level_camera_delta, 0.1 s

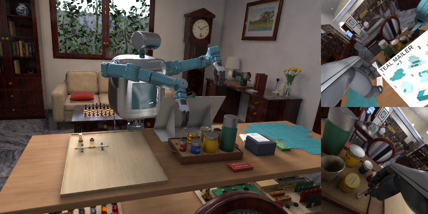R 151 428 1167, -2 100 -4, 9 -4 -99, 3, tips 16 37 124, 24 53 125, 5 57 125. L 391 238 1466, 0 100 0, -37 0 93, 29, tips 15 -25 124, 24 -69 126, 6 -69 126. Base. Camera 1391, 2 28 96, 100 -6 0

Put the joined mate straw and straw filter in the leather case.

R500500500500500500502t500499500i500501500m500502500 L500500500500500500501t500500500 B500500500
